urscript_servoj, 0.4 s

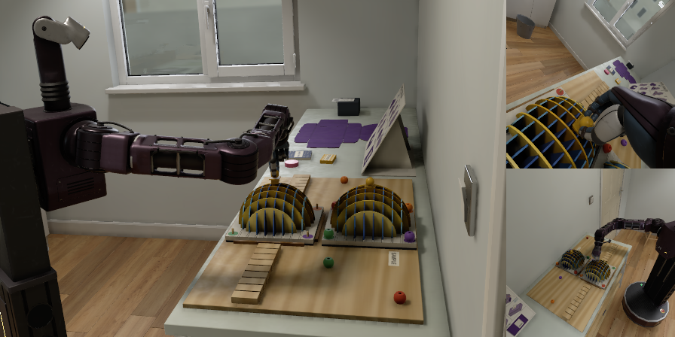R joints 78 48 -71 86 90 -63 -16, 574 -161 181, 1 0 -100, 63 78 1, 16, tips 13 25 104, 18 54 105, 3 54 105, -8 32 49, -18 32 46. Torso joints 688. Base. Camera -431 -1377 683, 58 76 -30, 78 -62 -6
servoj([1.3558, 0.8323, -1.2306, 1.5038, 1.5767, -1.1057, -0.2855])
rq_move(204)
set_thumb([0.013, 0.025, 0.104])
set_index([0.018, 0.054, 0.105])
set_middle([0.003, 0.054, 0.105])
set_ring([-0.008, 0.032, 0.049])
set_little([-0.018, 0.032, 0.046])
set_torso([0.688])
set_base([0.000, 0.000, 0.0000])

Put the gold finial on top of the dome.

servoj([1.3331, 0.8347, -1.2304, 1.5050, 1.5750, -1.0860, -0.3057])
rq_move(249)
set_thumb([0.013, 0.035, 0.101])
set_index([0.017, 0.049, 0.104])
set_middle([0.003, 0.048, 0.104])
set_base([0.000, 0.000, -0.0002])
